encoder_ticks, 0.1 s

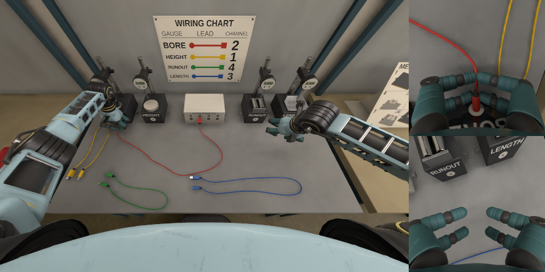R joints 28 73 -43 127 -131 76 -22, 457 -306 127, 41 -8 -91, -30 -95 -6, 26, tips 19 -21 109, 19 21 109, -19 21 109, -19 -21 109. L joints 56 36 -54 44 -128 85 93, 554 434 18, -9 16 -98, 0 99 16, 0, tips 19 5 107, 19 -5 108, -19 -11 109, -19 10 108. Torso joints 793. Base. Head 0 57. Camera 125 1 619, 54 0 -84, 0 -100 0
2371,2882,1564,3489,559,2907,1800,26,19,-21,109,19,21,109,-19,21,109,-19,-21,109,2684,2461,1435,2547,594,3019,3108,0,19,5,107,19,-5,108,-19,-11,109,-19,10,108,793,0,0,2048,2047,2700

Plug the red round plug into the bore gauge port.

2369,2886,1564,3492,559,2905,1802,26,19,-21,109,19,22,109,-19,21,109,-19,-21,109,2680,2468,1437,2564,596,3023,3114,0,19,-2,100,19,7,96,-19,3,96,-19,-4,96,793,0,0,2048,2045,2699
